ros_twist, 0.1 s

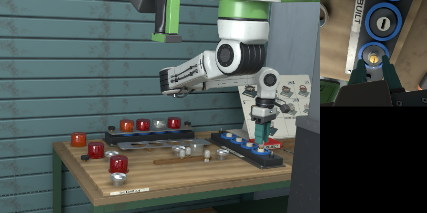R 529 -259 90, 0 0 -100, 42 -91 0, 31. Base. Camera -745 737 511, 89 -41 -20, -41 -91 5

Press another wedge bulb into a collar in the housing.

twist: {linear: {x: 0.003, y: 0.025, z: 0.114}, angular: {x: 0.01, y: -0.01, z: -0.23}}
gripper: {position: 0.031}
cmd_vel: {linear: {x: 0.000, y: 0.000}, angular: {z: 0.00}}
